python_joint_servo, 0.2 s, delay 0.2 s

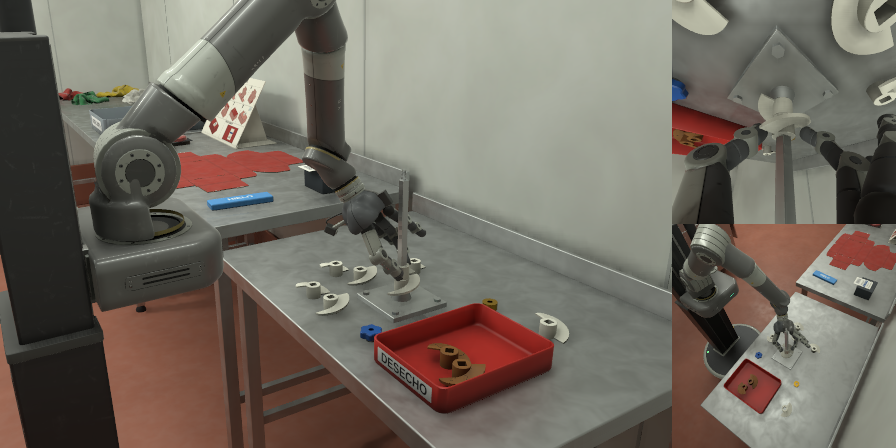R joints 9 42 32 122 -109 57 43, 586 35 92, 40 -40 -83, 77 64 6, 43, tips 0 -35 176, 30 120 161, 0 32 178, -30 121 160. Torso joints 742. Camera -142 -956 610, 47 82 -33, 86 -50 -1
arm.servo_j([0.151, 0.731, 0.555, 2.136, -1.899, 1.002, 0.746])
arm.gripper.move(0.043)
arm.move_thumb(0.000, -0.035, 0.176)
arm.move_index(0.030, 0.120, 0.161)
arm.move_middle(0.000, 0.032, 0.178)
arm.move_ring(-0.030, 0.121, 0.160)
torso.move(0.742)

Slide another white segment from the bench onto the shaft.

arm.servo_j([0.133, 0.657, 0.615, 2.159, -1.798, 1.047, 0.695])
arm.gripper.move(0.044)
arm.move_index(0.030, 0.124, 0.157)
arm.move_ring(-0.030, 0.124, 0.157)
